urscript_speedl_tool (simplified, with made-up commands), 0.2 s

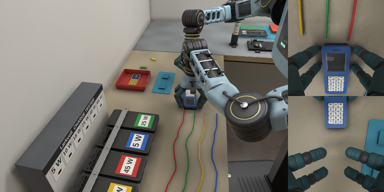R 164 521 822, -4 95 -30, -99 0 13, 25, tips 19 -21 109, 19 21 109, -19 21 109, -19 -21 109. L 145 561 680, 0 100 0, -99 0 14, 58, tips 19 37 130, 19 -37 130, -19 -37 130, -19 37 131. Base. Camera 577, -4 61 79, 100 6 0

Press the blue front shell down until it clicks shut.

right: speedl(in_tool([0.000, 0.000, 0.000, 0.00, 0.00, 0.00]), a=5)
right: rq_move(198)
right: set_thumb([0.000, 0.000, 0.000])
right: set_index([0.000, 0.000, 0.000])
right: set_middle([0.000, 0.000, 0.000])
right: set_ring([0.000, 0.000, 0.000])
left: speedl(in_tool([-0.001, -0.001, -0.037, 0.00, 0.00, 0.00]), a=5)
left: rq_move(122)
left: set_thumb([0.000, -0.006, 0.005])
left: set_index([0.000, 0.007, 0.007])
left: set_middle([0.000, 0.000, 0.000])
left: set_ring([0.000, -0.008, 0.000])
set_base([0.000, 0.000, 0.00])
